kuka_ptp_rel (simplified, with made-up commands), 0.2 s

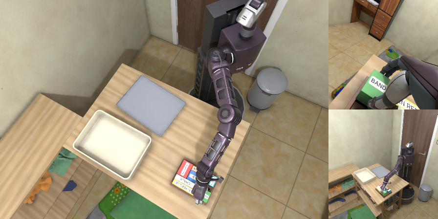R joints 95 12 126 53 -92 -30 -19, 624 -489 877, 19 13 -97, 61 -79 1, 50, tips 13 3 105, 20 65 105, 5 65 105, -9 36 47, -18 35 43. Torso joints 624. Base. Camera 624 -607 2148, -37 9 -92, 39 92 -7

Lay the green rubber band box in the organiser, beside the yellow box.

PTP_REL {A1 0.34, A2 -0.14, A3 0.66, A4 1.31, A5 1.14, A6 0.49, A7 -1.99}
GRIP(35.1)
